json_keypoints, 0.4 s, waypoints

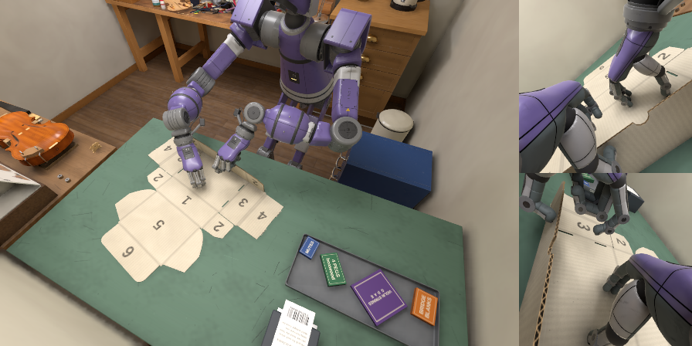R 610 -77 17, 1 -1 -100, 56 83 -1, 64, tips 15 8 124, 20 85 125, 4 89 125, -12 86 122. L 551 18 66, 16 -2 -99, -97 15 -17, 30, tips 17 -16 107, 15 -80 110, 6 -44 74, -10 -41 66. Base. Camera 933 406 747, -50 -33 -80, -55 83 0
{"right": {"points": [609.4, -75.1, 137.4, 586.6, -111.7, 17.8, 633.6, -41.8, 17.1], "thumb": [14.7, 7.7, 123.9], "index": [20.0, 84.9, 125.1], "middle": [4.2, 89.0, 125.0], "ring": [-12.4, 85.6, 121.7]}, "left": {"points": [531.3, 20.9, 184.7, 526.4, 21.9, 62.2, 575.4, 14.2, 70.5], "thumb": [17.0, -16.4, 106.8], "index": [15.3, -80.1, 110.2], "middle": [6.0, -43.5, 74.3], "ring": [-10.4, -40.6, 66.0]}, "base": [0.0, 0.0, 0.000]}

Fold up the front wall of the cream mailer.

{"right": {"points": [608.4, -72.4, 121.1, 582.0, -113.6, 3.9, 627.2, -44.0, -1.3], "thumb": [14.6, 7.8, 123.9], "index": [21.3, 86.5, 125.9], "middle": [6.3, 83.8, 127.5], "ring": [-12.4, 84.9, 121.7]}, "left": {"points": [571.6, 19.7, 163.2, 567.6, 20.4, 40.7, 616.4, 12.8, 49.3], "thumb": [17.7, -16.3, 109.1], "index": [15.3, -80.2, 110.8], "middle": [6.0, -43.3, 74.2], "ring": [-10.3, -40.8, 66.1]}, "base": [-0.9, 0.8, 0.000]}
